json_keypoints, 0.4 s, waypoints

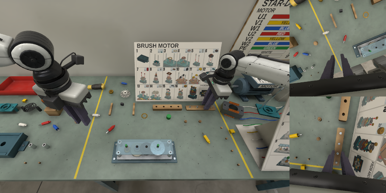R 543 -312 31, 1 0 -100, 100 0 1, 22. L 380 219 151, 0 0 -100, -25 -97 0, 22. Base. Head 0 48. Camera 149 0 534, 67 0 -74, 0 -100 0
{"right": {"points": [541.9, -311.7, 150.8, 521.5, -312.1, 30.7, 563.7, -312.3, 30.9]}, "left": {"points": [380.3, 218.8, 271.3, 374.5, 198.4, 151.3, 385.2, 239.4, 151.2]}, "base": [0.0, 0.0, 0.000], "head": [0.000, 0.839]}

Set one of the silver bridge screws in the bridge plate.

{"right": {"points": [541.7, -311.7, 147.0, 532.4, -312.2, 26.9, 552.6, -312.3, 27.0]}}
